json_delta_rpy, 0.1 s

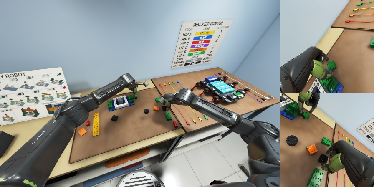R 493 -234 37, 0 1 -100, 100 4 0, 24, tips 15 19 125, 15 74 125, 6 43 74, -10 40 66, -22 39 60. L 640 -35 44, 0 0 -100, -97 26 0, 24, tips 15 -20 124, 15 -74 125, 7 -43 75, -10 -40 66, -22 -39 60. Base. Camera 106 -12 546, 72 -8 -68, -12 -99 0

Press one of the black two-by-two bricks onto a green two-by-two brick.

{"right": {"position": {"x": 0.5, "y": 0.0, "z": -1.8}}, "left": {"position": {"x": 0.0, "y": -0.2, "z": -3.3}}}
